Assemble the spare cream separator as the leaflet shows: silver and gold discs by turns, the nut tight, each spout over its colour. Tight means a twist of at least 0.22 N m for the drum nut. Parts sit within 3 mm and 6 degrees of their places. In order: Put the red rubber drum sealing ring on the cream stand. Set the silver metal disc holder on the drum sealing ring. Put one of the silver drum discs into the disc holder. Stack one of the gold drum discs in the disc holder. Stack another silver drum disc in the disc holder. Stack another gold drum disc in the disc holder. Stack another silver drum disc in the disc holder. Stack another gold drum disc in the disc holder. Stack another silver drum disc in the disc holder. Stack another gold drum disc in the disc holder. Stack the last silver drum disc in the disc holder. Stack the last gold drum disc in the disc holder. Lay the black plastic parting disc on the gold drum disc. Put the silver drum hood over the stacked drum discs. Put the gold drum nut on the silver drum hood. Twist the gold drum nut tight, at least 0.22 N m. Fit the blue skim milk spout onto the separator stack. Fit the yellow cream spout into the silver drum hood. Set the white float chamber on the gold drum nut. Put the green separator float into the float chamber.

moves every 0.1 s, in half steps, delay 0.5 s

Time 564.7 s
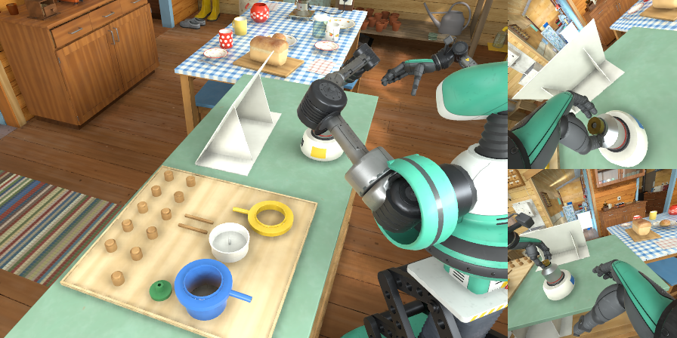C539 R626666568444565449431497572096t515488623i521606624m504606625r487607622l472604602e704667506 L562669544501600501595499467039t516481625i523426626m507426625r490461565l479461558e541620458

hold
hold
Lt499499500i500501500
Lt499493500i500507500m499505501
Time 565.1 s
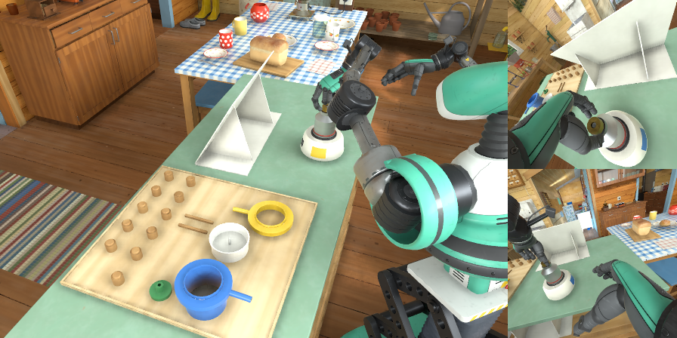C539 R626666568444565449431497572096t515488623i521606624m504606625r487607622l472604602e704667506 L562669544501600501595499532039t516481625i523426626m507426625r490460566l478461559e561626469

L500500500500504500500t500488500i500512500m499511501
L500500500500516500500t500495500i500506500m500506500
L500498500500532500500t501495499i500502499m500501499r500500499l500500499
L500500500500562500500t501486496i499504498m500504497r500500497l500500498
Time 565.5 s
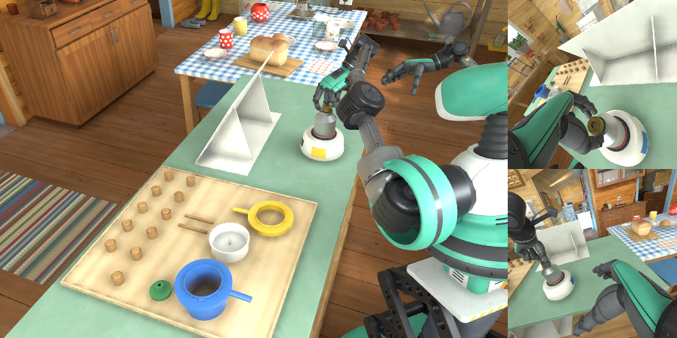C539 R626666568444565449431497572096t515488623i521606624m504606625r487607622l472604602e704667506 L562669544500600500593500538039t516481625i523426626m507426625r490460566l479461559e567627470

L500500500500586500500t501479493i499509497m500508496l501500497
L498500498500602498500r500500497l501499497
L498500498500610498500t500479493i499511497m500510496r500500497
L498500498500614498500t500479494m500510497r500500497l501499498
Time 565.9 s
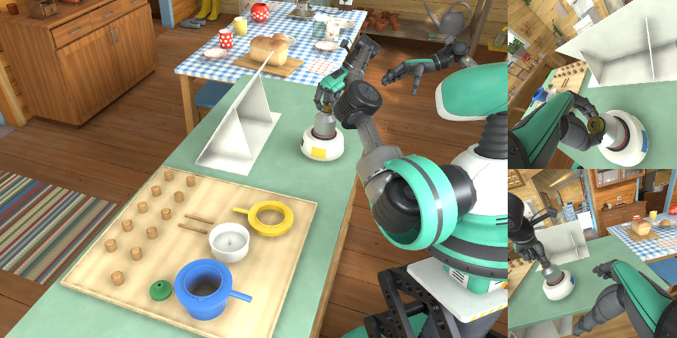C539 R626666568444565449431497572096t515488623i521606624m504606625r487607622l472604602e704667506 L562669544500600500595500531028t515475625i524433626m506431626r490460566l479461559e565627470

L498500500500614498500i499510498r500500497l500500498
L496500500500612498500r500500497l500500498
L496500500500612498500e432528444
L496502500500612500500i498508497r500499497l500499498
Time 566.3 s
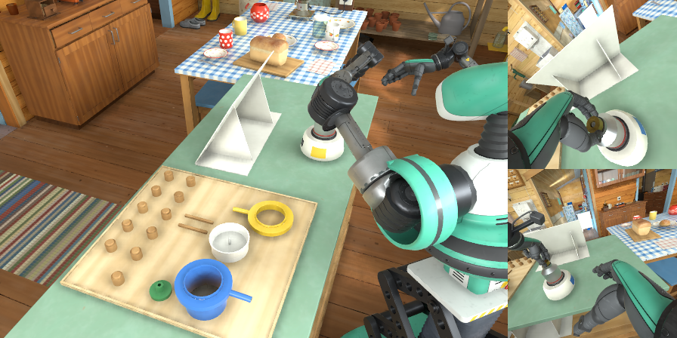C539 R626666568444565449431497572096t515488623i521606624m504606625r487607622l472604602e704667506 L562669544500600500595500470026t516473624i524434625m506432625r490460563l479460556e548621462

L496502500502610500500
L496502502500608498500
L496502502500608498500i499509498r499499499l500499499
L496502504500608498500
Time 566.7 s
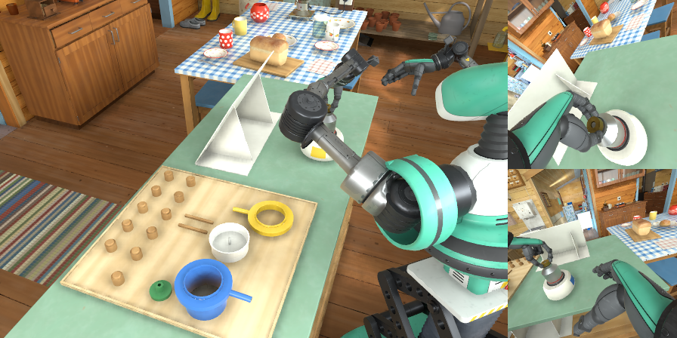C539 R626666568444565449431497572096t515488623i521606624m504606625r487607622l472604602e704667506 L562669544501600499545499411025t516474624i524435625m507432625r490460559l479460554e529623450

L496502504500610498500e537532552
L496502504500606498500t498478493m499508497r500498499
L498502504500598498500
L498502504498586498500
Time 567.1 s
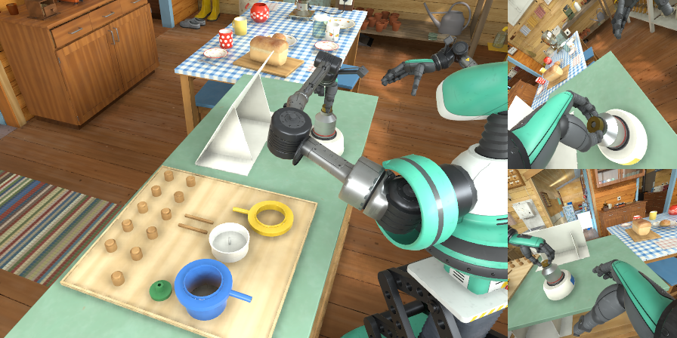C539 R626666568444565449431497572096t515488623i521606624m504606625r487607622l472604602e704667506 L563669543499600499469499405026t517474624i523434625m507433625r490459557l478459552e521631444

L500502504498554498500
L500502504500522498500t496478493
hold
hold
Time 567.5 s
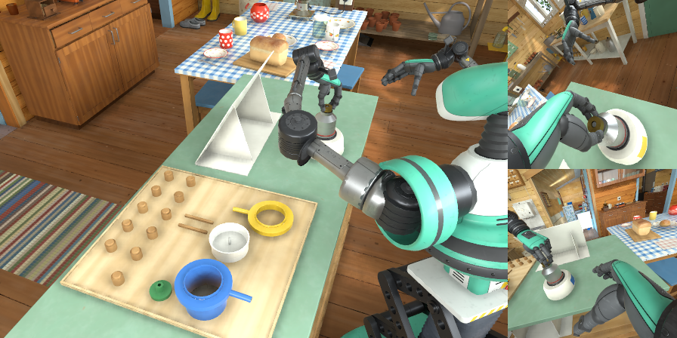C539 R626666568444565449431497572096t515488623i521606624m504606625r487607622l472604602e704667506 L562669543499600500412499452026t518474624i524434625m506433625r490457556l478458551e527638453

L500502504498496502500t496484495i499508498m500506498
L500502506498492500500t499494499i500503500m500502500
L500502506500486500500t500501500i500499500m500499500
L500502504500476500500t500501500i500498500m500499500
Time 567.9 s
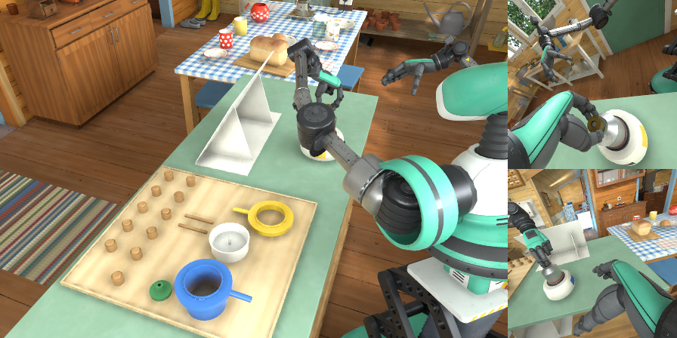C539 R626666568444565449431497572096t515488623i521606624m504606625r487607622l472604602e704667506 L562669543500600500402500482025t518474624i524434625m506433625r490457556l478458551e540638462

L500502502500446500500t500501500i499498500m500498500e439498454
L500502500500414500500t499501500i500498500m500497500
L500498498502396500500t499504500i500494500m500494500r500501501l500501501
L502498498502392500500t498504499m500496500r500501502l500500503
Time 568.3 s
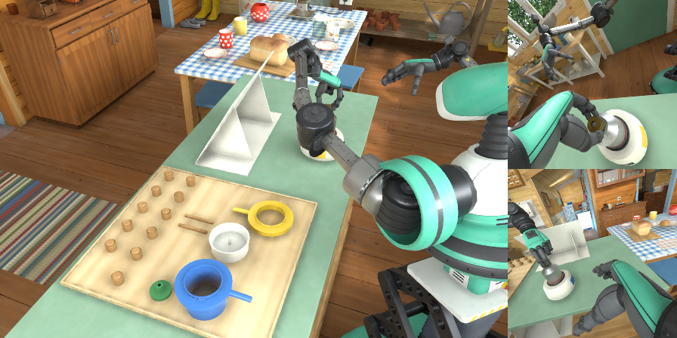C539 R626666568444565449431497572096t515488623i521606624m504606625r487607622l472604602e704667506 L562669544500600499402500479027t518475625i525433626m506432625r490457556l478458551e539638462

L502498500502394500500r500502506l501502505e469458452
L502500500502396500500r500501504l500501503
L500498500502394500500t499500500r500502506l501502505
L500498500502390500500r500501505
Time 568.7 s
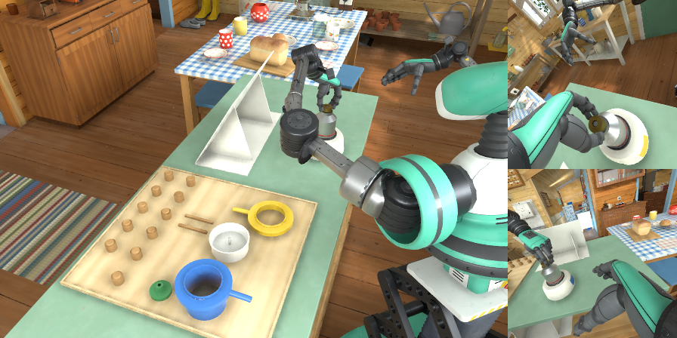C539 R626666569444565449431497572096t515488623i521606624m504606625r487607622l472604602e704667506 L562669544499600499421499439033t517478625i524431626m506429625r490457556l478458551e528638454

L500498500500386500500e542456531
L500498500500384500500r500500502l500500501
L500496500500384502500l500500501e576466557
L500500500500386502500
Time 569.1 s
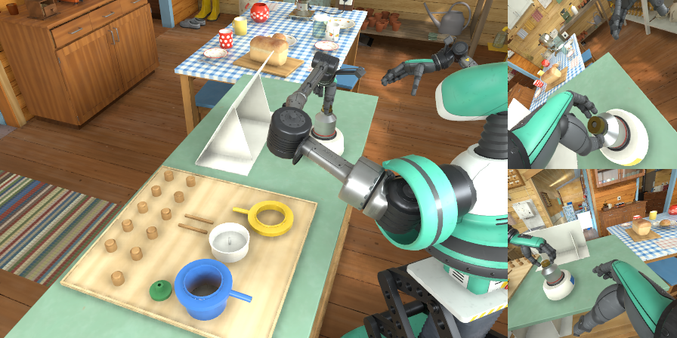C539 R626666568444565449431497572096t515488623i521606624m504606625r487607622l472604602e704667506 L562669544500600499475499403040t516481624i524426626m506426625r490459561l478460555e521631444

L500498500498386502500
L502496500498384502500e605508567
L504498498498392502500
L504498498498406502500
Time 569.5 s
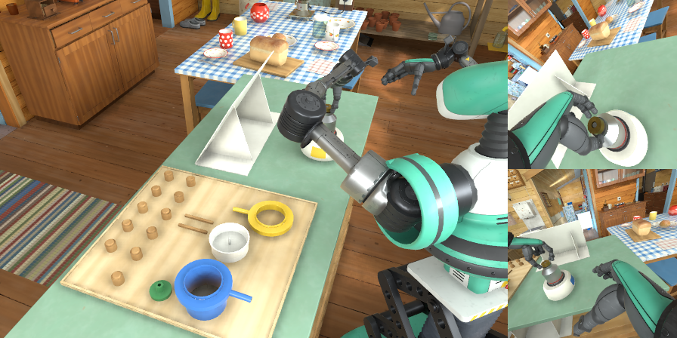C539 R626666568444565449431497572096t515488623i521606624m504606625r487607622l472604602e704666505 L562669544502600500551499414040t515481624i524426626m506426625r490460565l479461559e528622449

L502502498498416500500
L502502498498440500500e584528527
L502500496500472500500
hold
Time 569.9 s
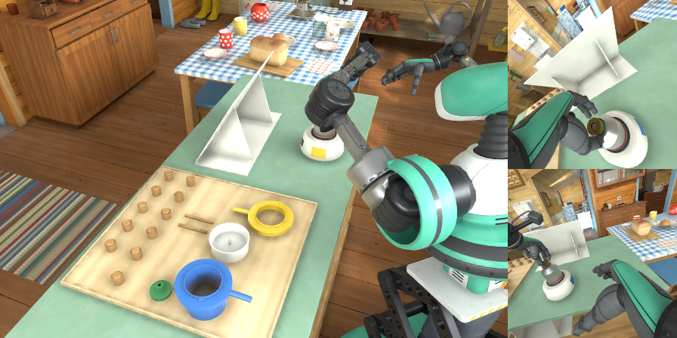C539 R626666569444565449431497572096t515488623i521606624m504606625r487607622l472604602e704667506 L562669544500600501599500487040t515481624i524426626m506426625r490460566l479461560e546621462

L500498498500500500500
hold
hold
Li499502499
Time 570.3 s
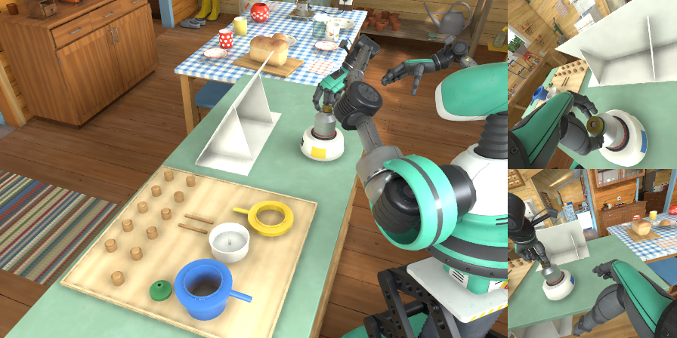C539 R626666569444565449431497572096t515488623i521606624m504606625r487607622l472604602e704667506 L562670544500600500593500537040t515481624i524426626m506426625r490460566l479461560e566627470

Lt500494500i499508499m500506500
L498498498500504500500t500489500i500512500m500511500
L498498498500516500500t500489500m500511500
L500500500500532500500t500500499i500498500m500500499
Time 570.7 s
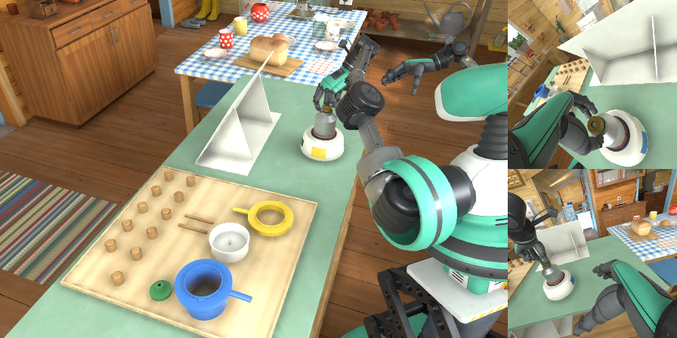C539 R626666568444565449431497572096t515488623i521606624m504606625r487607622l472604602e704667506 L562669544500600501593500538040t515481624i524426626m506426625r490460566l479461560e567628470

L500500500500560498500t500492498i499500499m500502498r500500498l500500498e422480473
L500500500500584498500t501483495i498504497m500506496r500500497l501500497
L498498500500600500500t501481495i499508498m500508497
L498500498500608500500t500480495i499510498m500510497r500500497l501499497
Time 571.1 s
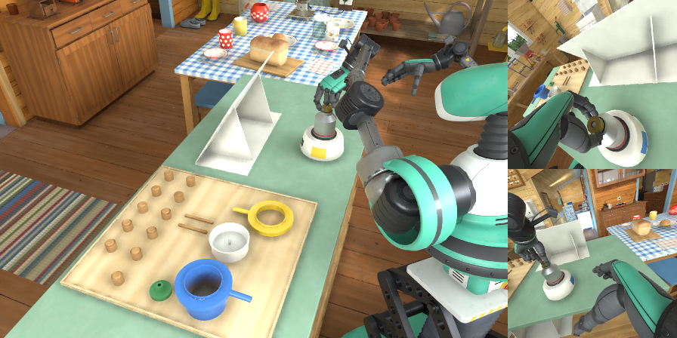C539 R626666568444565449431497572096t515488623i521606624m504606625r487607622l472604602e704668506 L562669544500600501593500536028t515476625i524434626m506432626r490460566l479461560e567627470

L498500498500612500500i499509498r500500497e406492438
L498500498500612498500t499480494l500500498
L498500498500612498500r500500497l500500498
L496502500500614498500e430530444
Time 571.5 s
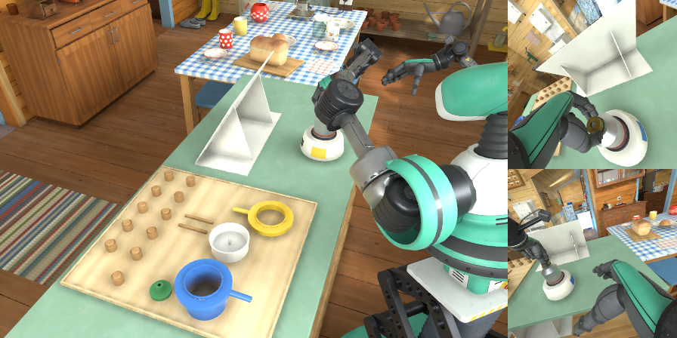C539 R626666569444565449431497572096t515488623i521606624m504606625r487607622l472604602e704667506 L562669544500600500600500490026t516474624i523433625m506432625r490460564l479461557e553623465

L496502500500612500500r500499497l500499498
L496502500500610500500
L496502502500608498500
L494502502500608498500r500499499l500499499e494542506
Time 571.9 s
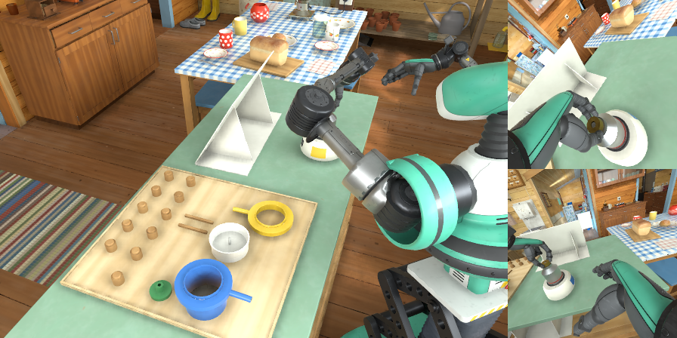C539 R626666568444565449431497572096t515488623i521606624m504606625r487607622l472604602e704667506 L562669544501600500563500422026t517474624i523434625m506433625r490460561l479460555e533622453

L496502502500608498500
L496502504500610498500
L496502504500606498500t497480494i499508498r499499499l500499499
L496502504500598498500
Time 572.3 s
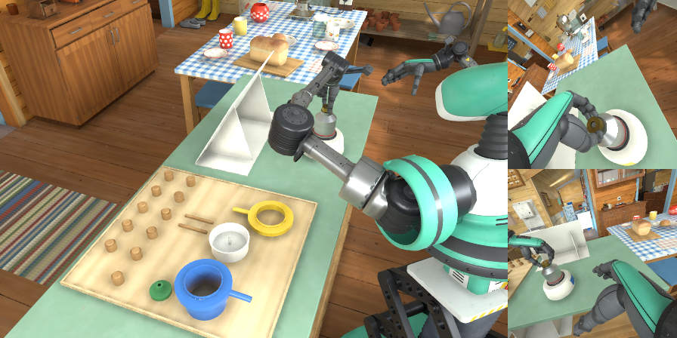C539 R626666568444565449431497572096t515488623i521606624m504606625r487607622l472604602e704667506 L563669544499600499489499401026t517474624i523434625m506433625r490459558l479460552e522629445

L498502504498588498500
L498502504498558498500
hold
hold
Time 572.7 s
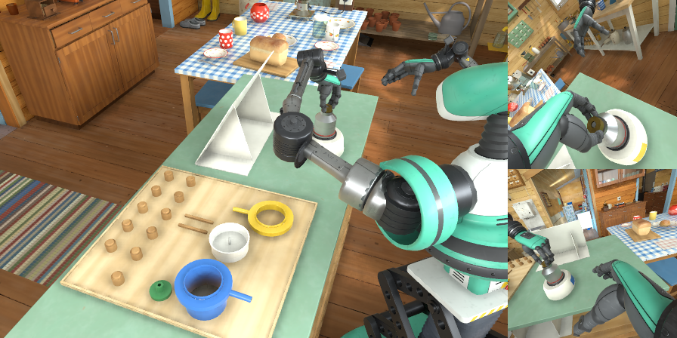C539 R626666568444565449431497572096t515488623i521606624m504606625r487607622l472604602e704667506 L562669543499600499423499436026t518474624i523434625m506433625r490458557l478459552e524637449

Lt495480494r500499500
Lt496484495i499507498m500507497
L500502504500498500500t498494498i500503499m500503499
L500502504500494500500t500501500i500499500m500499500r500501500
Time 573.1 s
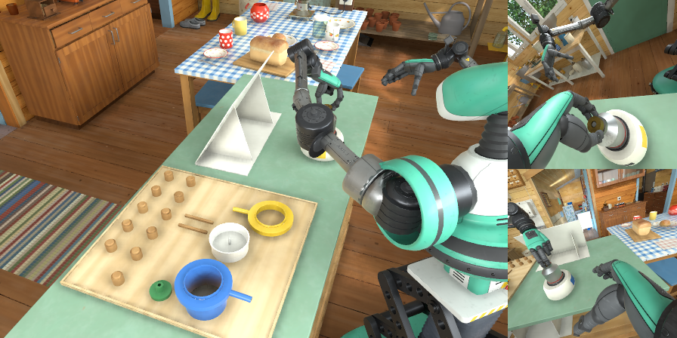C539 R626666568444565449431497572096t515488623i521606624m504606625r487607622l472604602e704667506 L562669543500600500402500482026t518474624i524434625m507433625r490458556l478458551e539638462

L500502504500488500500t500501500
L500500504500478500500t500501500i500498500m500498500e473496480
L500500502500448500500t499501500i500497500m500497500
L498500500500416500500t499504500i500494500m500495500r500500501l500500501
